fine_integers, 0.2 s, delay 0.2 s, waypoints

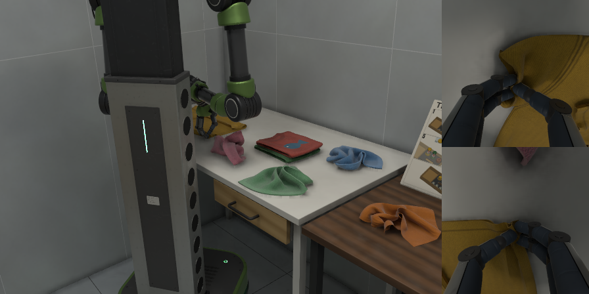R 305 -26 796, -1 1 -100, -82 57 2, 0, tips 0 -6 141, 12 7 144, -12 7 144. L 417 234 796, -2 1 -100, 97 -23 -2, 0, tips 0 5 141, 12 -6 144, -12 -8 144. Base. Camera -1365 -681 1479, 87 31 -38, 32 -95 -5
30519,-2575,79560,14560,-27767,-260,0,0,-600,14137,1151,745,14430,-1152,680,14429,41670,23404,79619,-24492,-19423,175,0,0,483,14109,1151,-621,14432,-1152,-756,14446,0,0,0

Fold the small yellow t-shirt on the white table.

30762,-2776,80523,14530,-27711,-390,0,0,894,13339,1151,-545,13825,-1151,-587,13809,42136,23093,81710,-24986,-18380,356,0,0,-903,13388,1151,688,13809,-1151,634,13829,1,-7,5
